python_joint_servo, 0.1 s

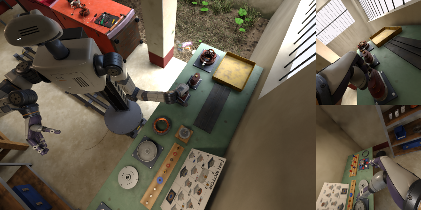R joints 94 41 -70 144 -128 98 -7, 454 -52 446, 53 73 -43, 66 -67 -33, 96, tips 15 -12 123, 21 106 124, 4 106 125, -13 107 122, -28 104 102. L joints 0 4 64 117 -49 -91 60, 109 656 120, -17 29 -94, 69 -64 -33, 0, tips 21 -44 80, 17 -51 125, 6 -43 75, -10 -41 66, -22 -39 60. Torso joints 763. Base. Camera 590 453 1082, -39 -1 -92, 8 100 -5
right.servo_j([1.632, 0.713, -1.227, 2.510, -2.240, 1.716, -0.127])
right.gripper.move(0.096)
right.move_thumb(0.015, -0.012, 0.123)
right.move_index(0.021, 0.106, 0.124)
right.move_middle(0.004, 0.106, 0.125)
right.move_ring(-0.013, 0.107, 0.122)
right.move_little(-0.028, 0.104, 0.102)
left.servo_j([0.000, 0.063, 1.125, 2.038, -0.854, -1.583, 1.043])
left.gripper.move(0.000)
left.move_thumb(0.021, -0.044, 0.080)
left.move_index(0.017, -0.051, 0.125)
left.move_middle(0.006, -0.043, 0.075)
left.move_ring(-0.010, -0.041, 0.066)
left.move_little(-0.022, -0.039, 0.060)
torso.move(0.763)
base.move(0.000, 0.000, 0.000)

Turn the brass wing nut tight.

right.servo_j([1.631, 0.715, -1.227, 2.511, -2.241, 1.715, -0.128])
left.servo_j([-0.008, 0.024, 1.088, 2.078, -0.878, -1.607, 1.060])
left.move_index(0.017, -0.050, 0.125)
left.move_middle(0.006, -0.043, 0.074)
